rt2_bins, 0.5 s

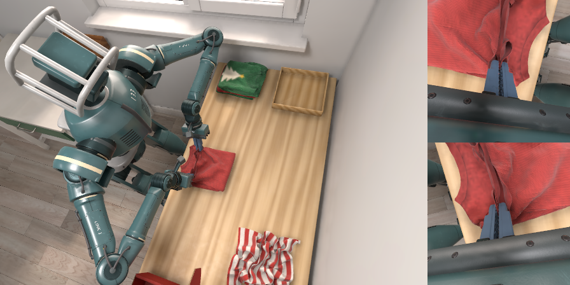R 294 -75 44, 15 44 -89, 99 -5 14, 4. L 291 61 46, 14 -43 -89, -99 0 -15, 3. Base. Camera 627 -311 1045, -25 37 -89, 94 29 -14

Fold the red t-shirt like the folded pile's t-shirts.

0 116 123 124 126 143 134 212 117 127 124 128 146 128 212 128 128 128
